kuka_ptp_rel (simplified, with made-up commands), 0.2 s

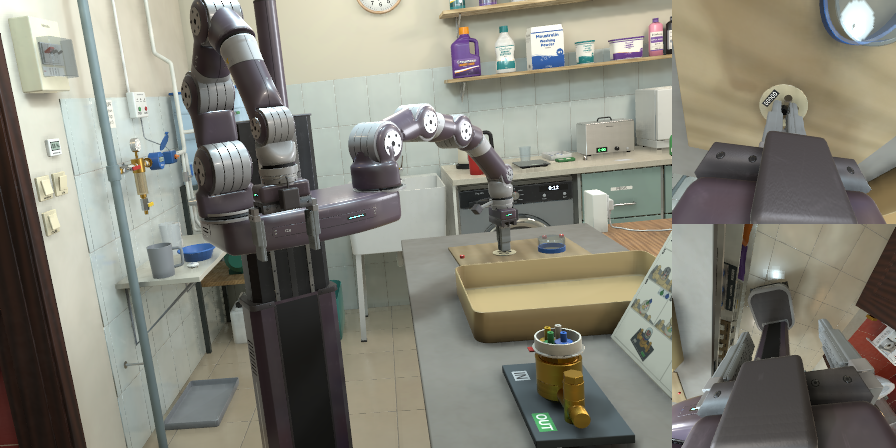R joints -6 -8 32 123 0 33 6, 309 -159 1133, 0 0 -100, 0 -100 0, 94. L joints 108 78 14 40 0 48 -35, -102 703 889, 0 0 -100, 95 -30 0, 10. Torso joints 851. Base. Camera 1362 -565 1394, -88 43 -20, 45 89 -11

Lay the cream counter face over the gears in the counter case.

R: PTP_REL {A1 0.12, A2 0.02, A3 0.02, A4 -0.01, A5 0.04, A6 -0.03, A7 -0.15}
L: PTP_REL {A1 -0.09, A2 -5.95, A3 1.94, A4 4.28, A5 0.01, A6 -0.30, A7 0.08}
L: GRIP(0.0)
